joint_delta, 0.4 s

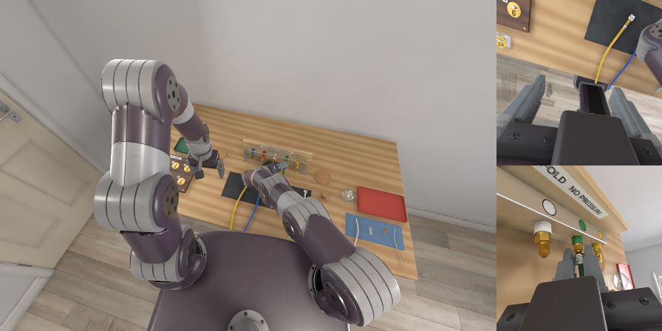R joints -34 108 2 36 94 -68 -104, 590 -83 79, 64 -69 -35, -5 -49 87, 16. L joints 6 18 27 113 0 22 -6, 379 221 281, 0 0 -100, 0 -100 0, 94. Torso joints 930. Camera 13 11 942, 54 8 -84, 15 -99 0

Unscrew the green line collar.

R499501500500498501500512 L500501500500500500500500
